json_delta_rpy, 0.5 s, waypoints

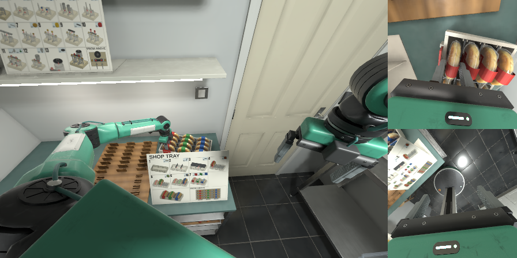R 403 -131 524, 0 0 -100, 0 -100 0, 110. L 581 463 94, -1 0 -100, 97 26 -1, 32. Base. Head 26 43. Camera 130 38 810, 65 32 -68, 44 -90 0

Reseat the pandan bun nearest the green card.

{"right": {"position": {"x": 0.0, "y": 0.0, "z": -0.1}, "rotation": {"roll": 0.1, "pitch": -0.1, "yaw": 0.0}}, "left": {"position": {"x": 2.1, "y": -15.7, "z": 40.0}, "rotation": {"roll": 0.0, "pitch": -0.3, "yaw": 0.2}}, "base": {"forward": 0.1, "left": -0.2, "turn_left": 0.0}, "head": {"pan": -0.1, "tilt": 0.0}}
